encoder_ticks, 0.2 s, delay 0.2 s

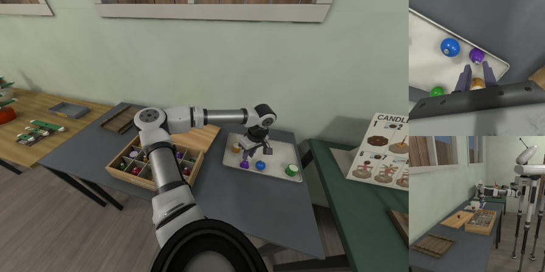R joints -36 98 89 116 82 87 69, 648 -163 82, 0 1 -100, -52 86 1, 25. Torso joints 627. Base. Camera 251 6 582, 71 5 -70, 8 -100 0
1636,3168,3066,3366,2984,3043,2838,25,627,0,0,2048

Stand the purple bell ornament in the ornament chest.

1639,3152,3094,3369,3011,3025,2834,23,627,0,0,2048
